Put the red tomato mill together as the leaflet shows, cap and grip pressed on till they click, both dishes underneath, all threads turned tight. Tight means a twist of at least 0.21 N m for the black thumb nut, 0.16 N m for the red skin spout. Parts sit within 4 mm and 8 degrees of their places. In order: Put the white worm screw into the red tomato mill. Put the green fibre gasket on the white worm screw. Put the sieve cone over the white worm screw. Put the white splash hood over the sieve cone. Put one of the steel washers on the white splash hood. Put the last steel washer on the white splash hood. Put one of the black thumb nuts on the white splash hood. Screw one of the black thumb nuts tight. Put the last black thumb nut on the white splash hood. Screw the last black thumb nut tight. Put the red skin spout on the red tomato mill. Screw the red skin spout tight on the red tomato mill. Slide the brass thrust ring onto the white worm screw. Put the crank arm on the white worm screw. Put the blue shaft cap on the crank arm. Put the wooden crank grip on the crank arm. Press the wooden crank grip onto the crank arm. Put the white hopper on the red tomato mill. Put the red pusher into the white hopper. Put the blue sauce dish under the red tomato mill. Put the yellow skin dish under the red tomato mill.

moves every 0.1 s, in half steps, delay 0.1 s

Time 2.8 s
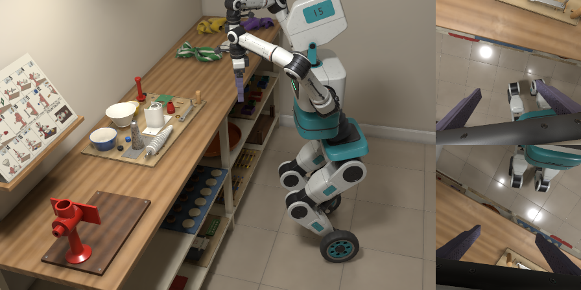C534 R509759815500600500503500400128e564711862 L510765734500600500497500600128e565713685

hold
R500496500 L500496500
R500486500e500486500 L500486500e500486500
R500472500e500470500 L500472500e500470500
R500458500e500460500 L500458500e500460500
R500450500e499458498 L500450500e499458503
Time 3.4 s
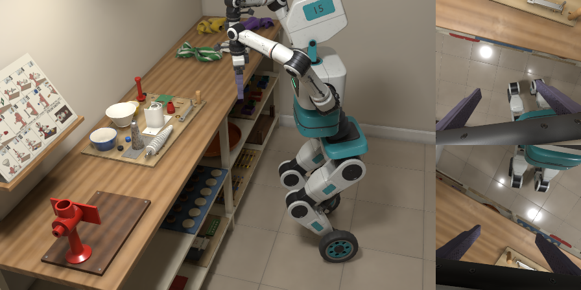C534 R509754815500600500503500400128e564708862 L509760734500600500497500600128e565710685

R500452500e499458498 L500452500e499458503
R500458500e500458500 L500458500e500458500
R500458500e500458500 L500458500e500458500
R500458500e500458500 L500458500e500458500
R500460500e500458500 L500460500e500458500
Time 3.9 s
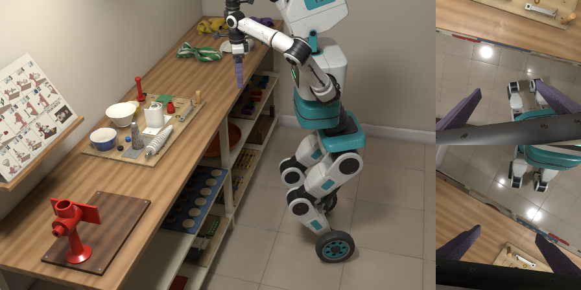C534 R509741815500600500503500400128e564696861 L509747734500600500497500600128e565699686

R500460500e500458500 L500460500e500458500
R500458500e500458500 L500458500e500458500
R500458500e500458500 L500458500e500458500
R500460500e500458500 L500460500e500458500
R500468500e501460504 L500468500e501460497
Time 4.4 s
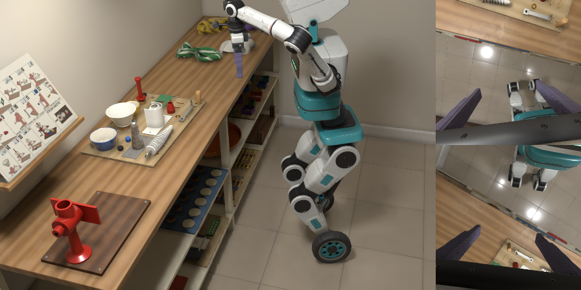C534 R509730815500600500503500400128e564685861 L509736734500600500497500600128e565687686

R500482500e499470504 L500482500e501470496
R500494500 L500494500
hold
hold
hold
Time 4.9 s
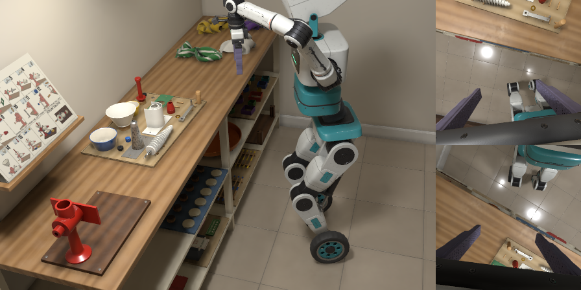C534 R509727815500600500503500400128e564679862 L509732734500600500497500600128e565681685

hold
R494514506498506501460e494510514 L513502481501496502500
R489528512499512503460e488520529 L525504461501492504500e526512450
R488532514497520505460e489524537 L539506439501484510500e540526420
R487530512494530508500e496524539 L549508422500474515500e551540402
R487528512492534509460e498524539 L554508413503470516500e558556398
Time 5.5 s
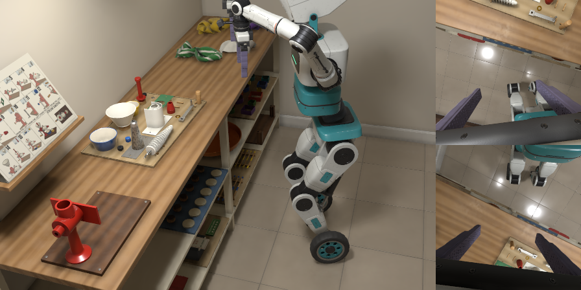C534 R507732817498600499494499400125e562682867 L515733726496600501490499599128e570684675

R487528512494534508465e499524536 L556510413503470516500e553572401
R485530513494534508500e496526535 L554510412504468518500e551582410
R485530513492534509500e500526534 L553510410503468516500e550588421
R486528515492534509500e506520532 L554508412503470516500e546592435
R486530515492534509500e505520530 L552506419504472513500e540592447
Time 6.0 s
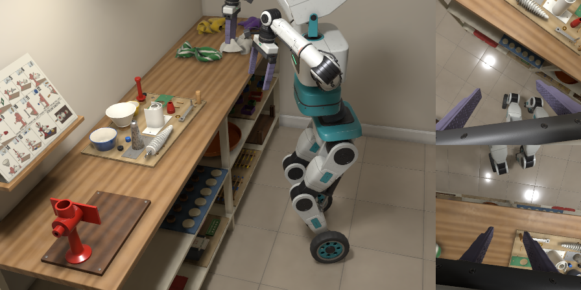C534 R503740820489599494462490408068e561689877 L530736702478598500462491592128e586704649

R486530515492534509500e503524529 L542506434503480510500e533568466
R484528516492534509500e504522526 L529506453501490504500e534536483
R482528516492534509500 L516502476e523510495
R484530516492534509500e507520521 Le506498500
R484530516492534509500e502526525
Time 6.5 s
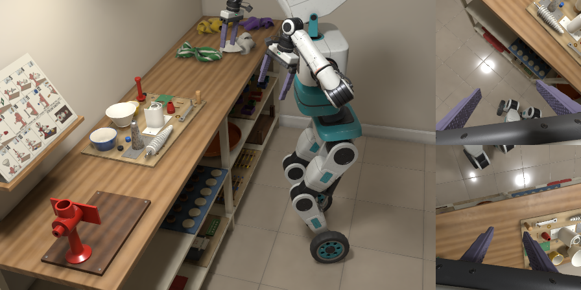C534 R499748824478597493436480426068e563694885 L539738687470595500450484585128e596720640

R482528516490532509500
R481528514490532509500
R482528516490534509500
R480528517490532509500e504520518
R481526514490530509500e500528519
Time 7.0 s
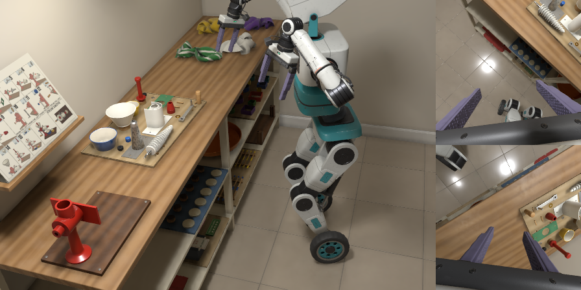C534 R494756828468594493418468452068e564700890 L539738687470596499450485585128e596720640

R485520511492524507500
R490514507493516504500
R495508504496508501500
hold
hold
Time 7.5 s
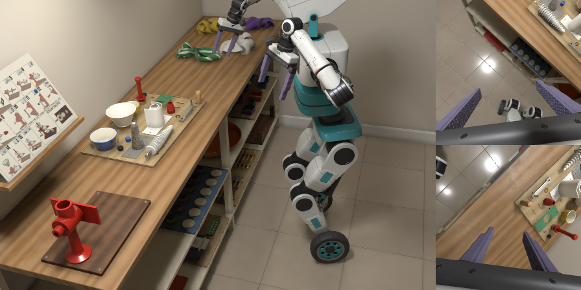C534 R491761831461592493413461471068e564704893 L539738687470596499450485585128e596720641

hold
B501500503
B503500512
B506500524
R497500499 L499500498 B510500537
L501500497500498500500 B513501548
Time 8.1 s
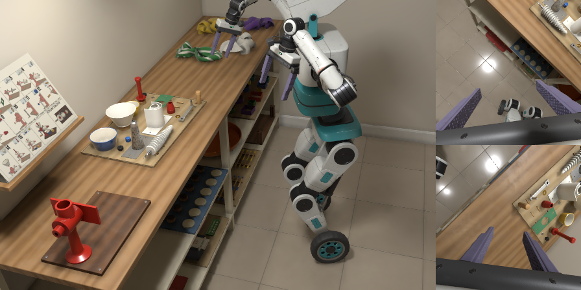C534 R487761827462592492414461468068e559704891 L542737684470595498447485583128e599720640

B516501557
R499500498 B518501565
R499500498 B519501571
R499500498 B520501574
B520501574
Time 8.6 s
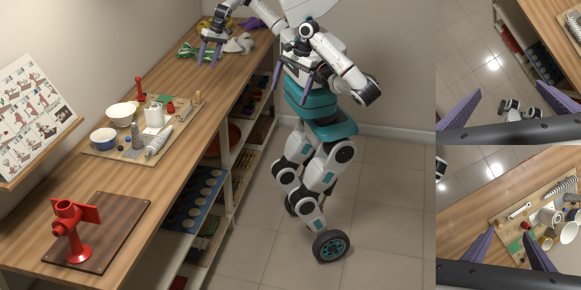C534 R470761796465592484423462449068e525704875 L555737669472595491429485569128e621720639

B520502573
L502500499 B519502570
B517501564
L500500500 B515501556
B512501546
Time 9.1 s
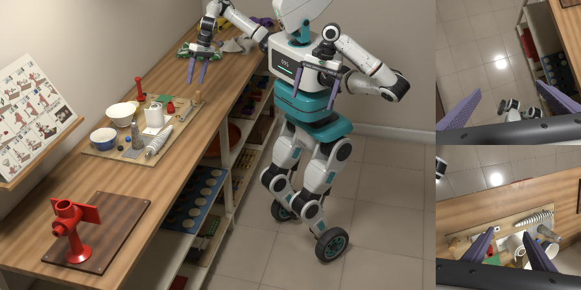C534 R459761755470592475440462430068e491704846 L576738656475595484413485547128e647720645

B509500535
R501500502 B506500524
L499500503 B503500511
R499498504
L498500501
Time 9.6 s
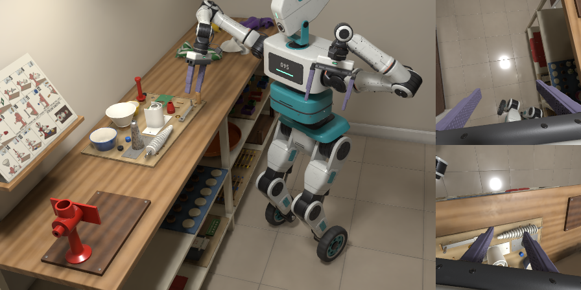C534 R458761737474592472448462423068e479704831 L585738652477595481408485536128e658720650

hold
hold
hold
hold
R494508500496508499500
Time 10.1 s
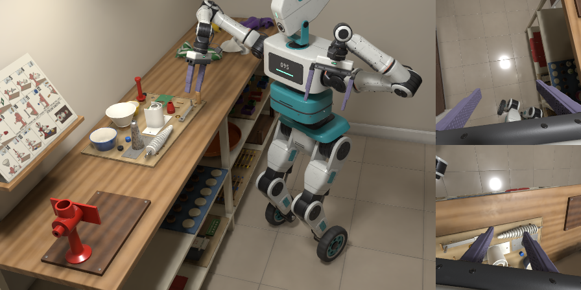C534 R458761737473592471448461424068e479704832 L585738652477596481408485536128e657720650

R487516498492516501500
R479522498489524499500
R472526498487530498500
R468528500484532497500
R468528498482534495500e488530508
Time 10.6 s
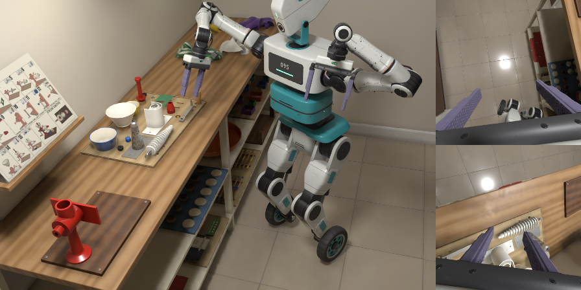C534 R453766737468590469434456440068e478707833 L585738652477595481408485536128e657720650

R467528496482534495500e487530506
R465528494483532493500
R464526493483532493500
R464524493482532491500
R463522491482532489500
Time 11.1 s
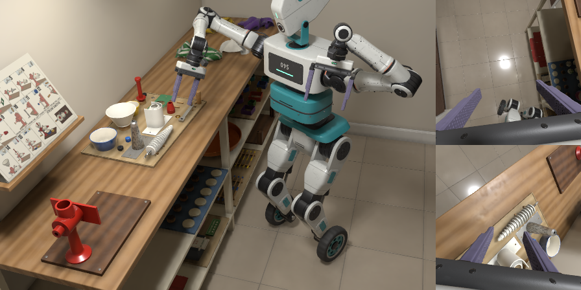C534 R443774735464586465416453471068e475713834 L585738652477595481408485536128e657720650

R461522489482532489500
R462522487483530486500e485526492
R462520485483528485500
R462518485484528482500
R462516480483528480500
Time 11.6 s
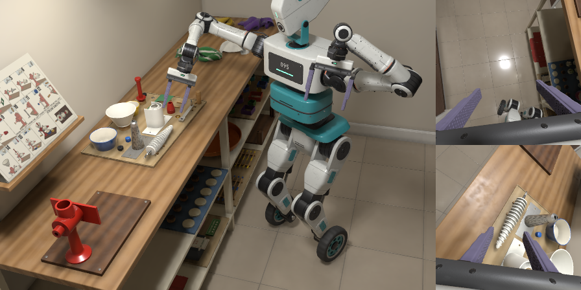C534 R432780732465585462407464505068e472718832 L585738652477595481408485536128e657720650

R462514479485526478500
R464512478486526477500
R466512477488524475500
R469516476490522474500
R471530476491516478500
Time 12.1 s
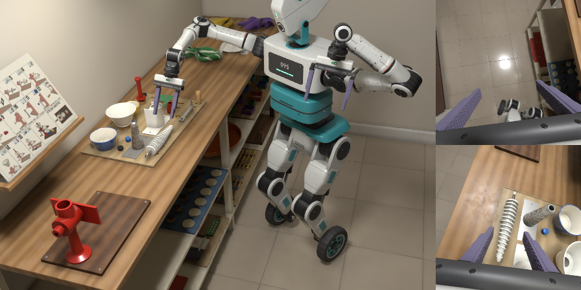C534 R423784726475588459406488531068e469721824 L585738652477595481408485536128e657720650

R474544477493512483500
R483552485497506490500
R493548492
R499528496
hold
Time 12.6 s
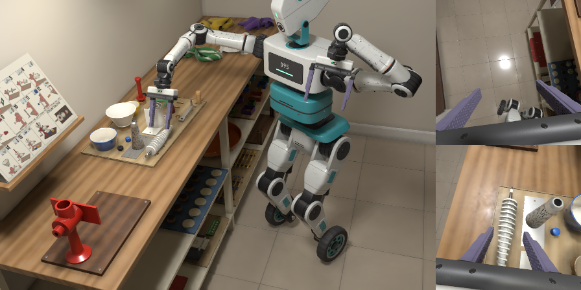C534 R418795722482589457408500538068e466726816 L585738652477595481408485536128e657720650

hold
hold
R503518495
R505536490e496508489
R503550491e496512487
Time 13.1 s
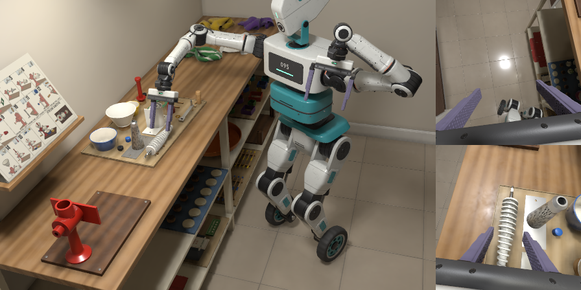C534 R419798721482588457408500538068e465727816 L585738652477595481408485536128e657720650

R499550492498500501500e496512489
R498548494e497514490
R499540496e496520495
R499524498e496514495
hold
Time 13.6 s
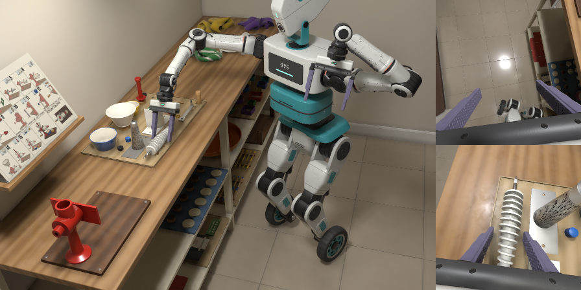C534 R419811719482588456408500538068e464731813 L585737652477596481408485537128e657720650

hold
R500500500500500500460
R500500500500500500460
R500500500500500500460
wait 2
R500500500500500500460
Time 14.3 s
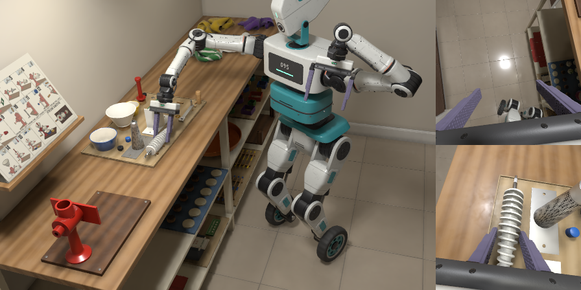C534 R418811719482588456408500538048e464732813 L585738652477595481408485536128e657720650

R500500500500500500490
R500500500500500500490
R500500500500500500490
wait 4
R500480500
R503458503
R515442514500502500500
R532442530499504498500
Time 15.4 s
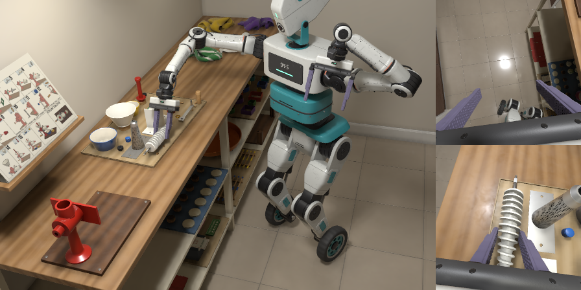C534 R419805720482588457408500539048e465730814 L585738652477596481408485536128e657720650

R549454547499506496500
R562468562500508494500
R568472569501510491500e527492579
R567470571501510491500e531498578
R558466570501508491500e532508576
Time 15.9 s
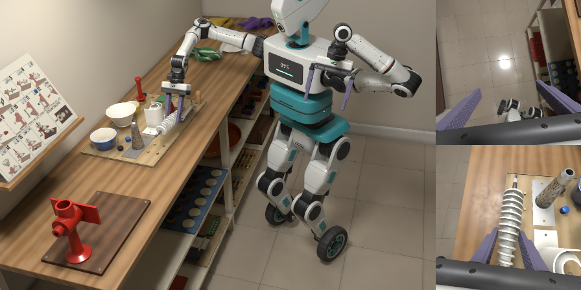C534 R434794735482589458411504546048e470725831 L585738652477596481408485536128e657720650

R548466566500506494500e532514567
R533470552501506496500
R520478538501506497500
R508488518
R502494506
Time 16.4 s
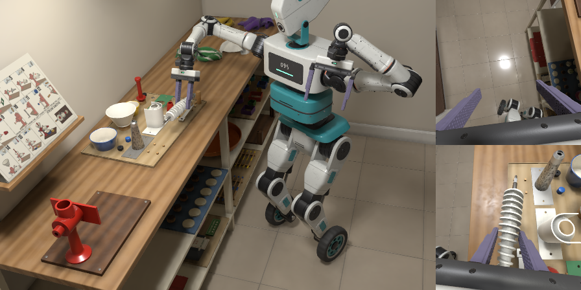C534 R444787749483590459414507551048e477729848 L585738652477596481408485536128e657720650

hold
hold
hold
B506500506
B515500517
B527501529
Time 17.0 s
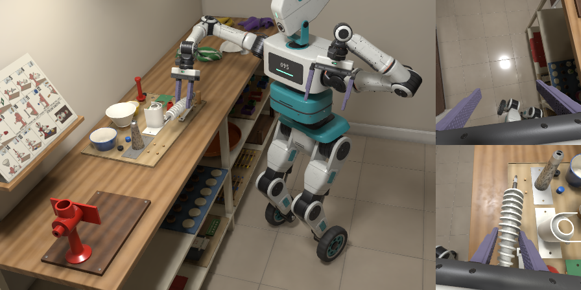C534 R444786748483590459414507550048e477729847 L585737652477595481408485536128e657720650

R498502494 L499502496 B537501540
B546502550
B554503558
B560504564
L501502497 B563504569
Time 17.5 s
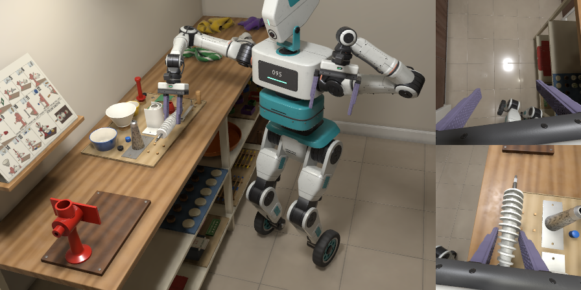C534 R433787710490590457407507536048e449729813 L588737638480595477403485521128e660720648

R501498497 B565504571
B565504571
B563504570
B560504566
B555503560
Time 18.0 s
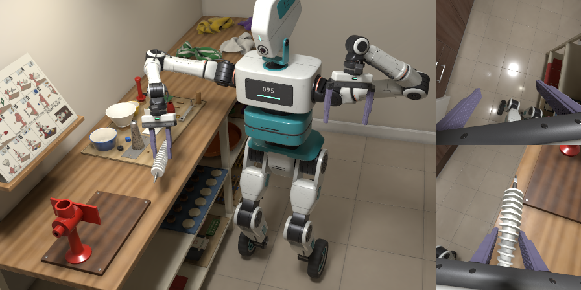C534 R429787644502590457401507510048e418728748 L598738616487595473401485494128e665720645

B547503552
R499498503 B539502542
B529501532
R499498503497500499500 L499498503 B518500521
R499496504 L499498503 B508500508
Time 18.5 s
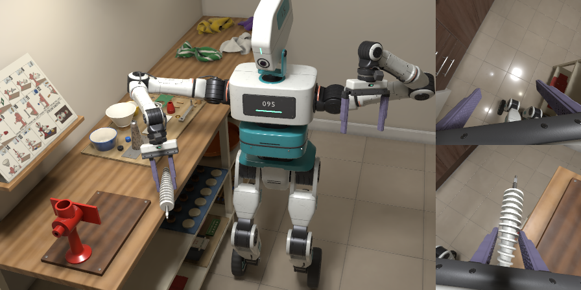C534 R437787599510590458401507491048e407728699 L609738603492596471404485476128e669720644

L499498503 B507500493
B515500476
R497502499 B528499460
R495504497 B538498447
L496502495 B544497439
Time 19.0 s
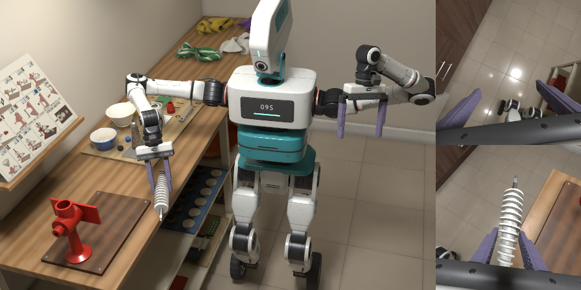C534 R430786598508590456400507496048e405729699 L601737593491595471403485481128e663720630

B546497436
R501498502 L498500501 B544498438
B538498445
B530499457
R501498502 B519499473
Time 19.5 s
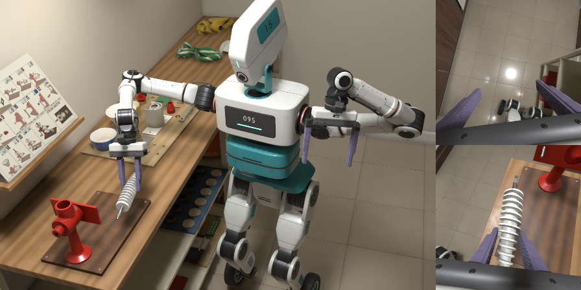C534 R402787604498590456402508519048e401729710 L567738560485596475401485503128e636719582

R502498499 L505498503
R504496499
L506498505
hold
hold
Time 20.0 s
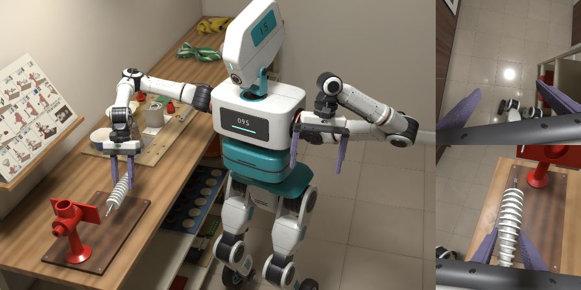C534 R397786607496590456403507524048e400729711 L560737555484595475401485508128e630720574

hold
hold
R484488503499502503500
R464474507497506505500
R443458506495512506500
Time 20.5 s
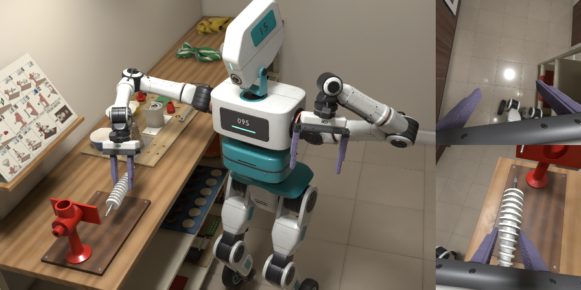C534 R395786607495590456403507524048e400729712 L560738555484595475401485508128e630720574

R430452497495514506500
R436460476497512505500
R451474457
R465488442499504503500
R474496437e496470440
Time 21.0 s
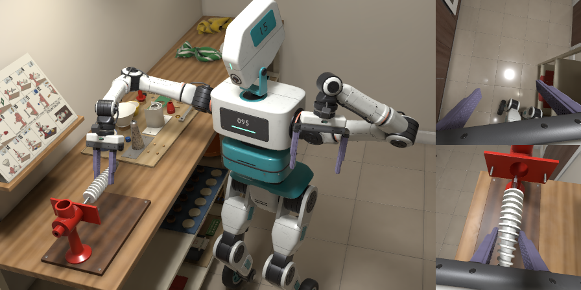C534 R379776603488588455406504533048e400725707 L559737555484595475401485508128e630720573

R481498445
R487496458
R492498475
R497500490
R499498496
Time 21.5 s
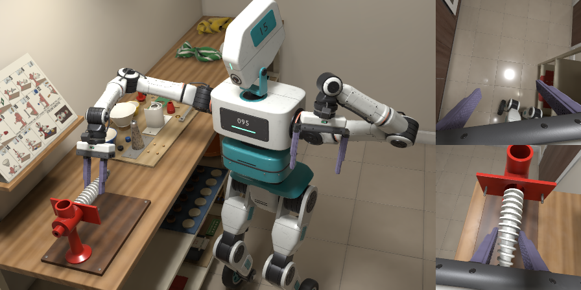C534 R374775590487588455406504534048e399720694 L560738555484595475401485508128e630720573

hold
hold
hold
hold
R497500499
R496500495
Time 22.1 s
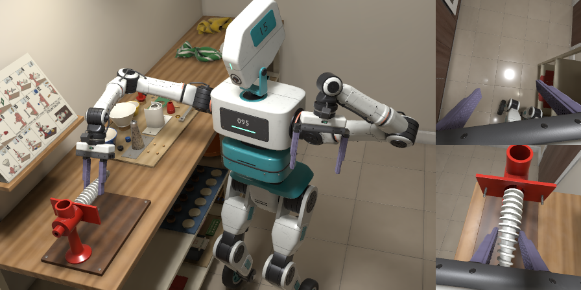C534 R374775589487588454406504534048e399720693 L559738555484596475401485508128e630720573

R497498490
R497498490
R497498490
R498498494498498501500
hold
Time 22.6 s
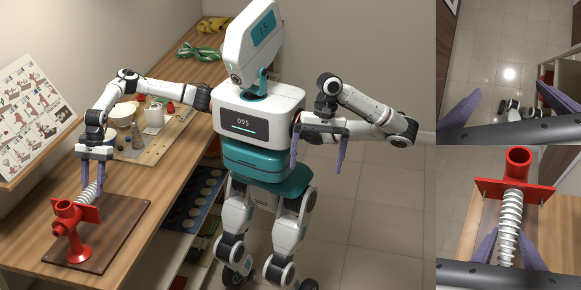C534 R373775587487588454406504534048e399720691 L559738555484596475401485508128e630720573

R500498500
hold
R499498496
R495498485
R488498470
R485500461
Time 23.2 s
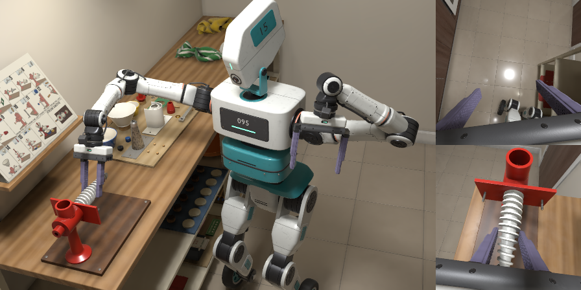C534 R373775585487588454406504533048e399720690 L559737555484595475401485508128e630720573

R484500457
R484498455
R485498454
R485500461
R488498468
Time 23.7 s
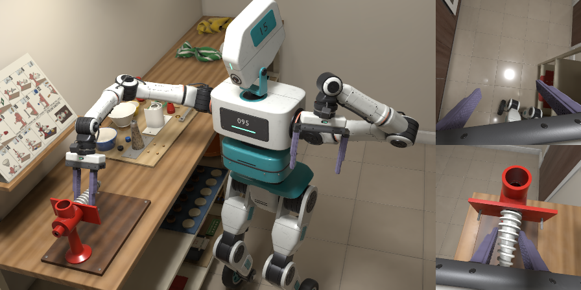C534 R368775574487588454406504533048e400720676 L559737555484595475401485508128e630720573

R490498476
R494498481
R497498490
hold
R499498498
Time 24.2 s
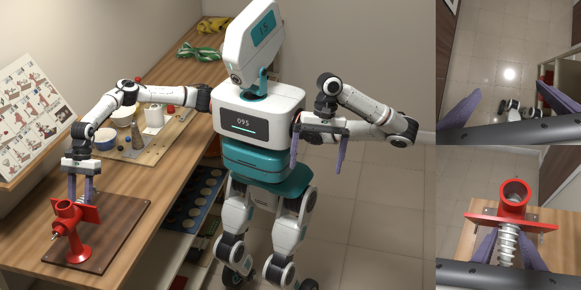C534 R366775568487588454406504533048e401720669 L560738555484595475401485508128e630720573

hold
R499500498500500500514
hold
hold
R499500498
hold
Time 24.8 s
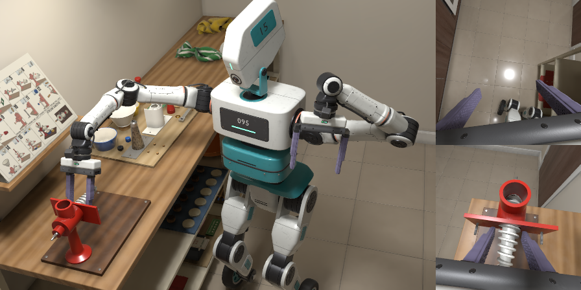C534 R366775567487588454406504533062e401720669 L560738555484596475401485508128e630720573

hold
hold
R501482510
R505462522500500500527
R509444535e503472535
R513444548
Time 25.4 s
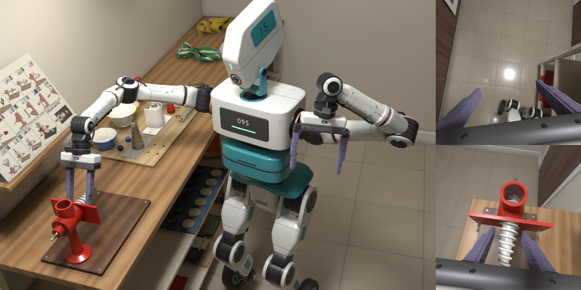C534 R367770570487588454406504533062e401719671 L560738555484596475401485508128e630720573

R518460570
R518484589502500499500
R519500599504498499500
R519506601506498500500
R518510601506496500500
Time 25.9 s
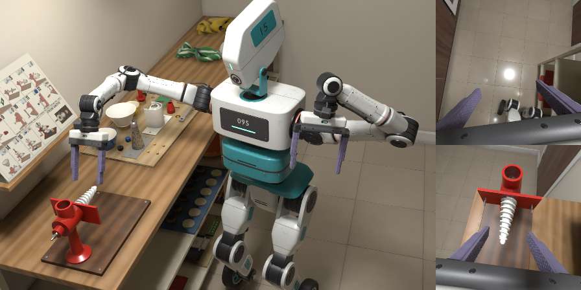C534 R372763592487588455406503533089e400717692 L559737555484596475401485508128e630720573

R516510602506496498500e506532586
R516512602505496496500
R516512602508496498500
R513510599508496498500
R511510593507496496500
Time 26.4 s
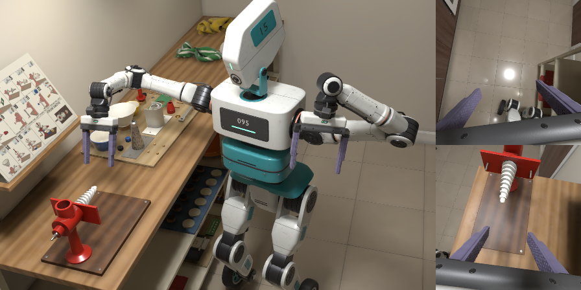C534 R376766620489590458405502530089e402728715 L560738555483596475401485508128e630720573

R508508573507496496500
R506506551
R502504527
hold
hold
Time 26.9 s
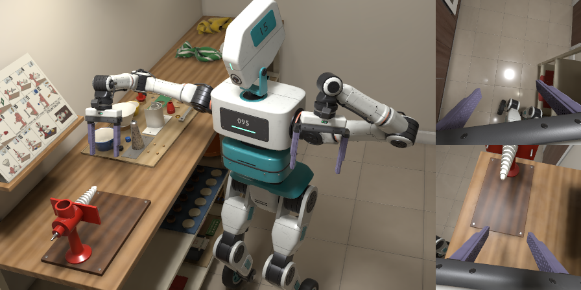C534 R377767635491591460404503528089e405738725 L560738555483596475401485508128e630720573

R500500500
B499500499
B496500490
B490500474
B483501457
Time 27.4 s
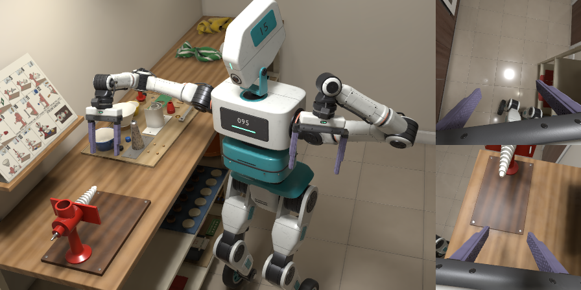C534 R377767638491592461405503530089e406737727 L558738555483596476402485510128e629720573

R500500506 L499498503 B478501445
B476501440
B478501442
B481501451
B487501465
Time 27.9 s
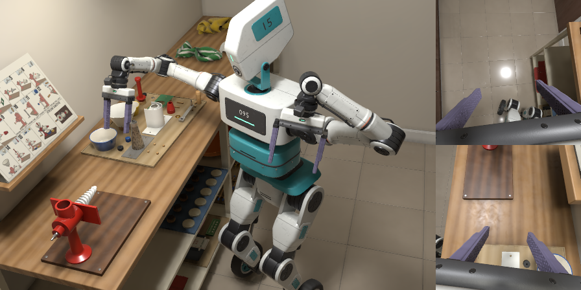C534 R383767680483592464413503549089e428738759 L542737561478596480406485530128e616719564

B494500484
R498500494 L501502497
hold
hold
hold
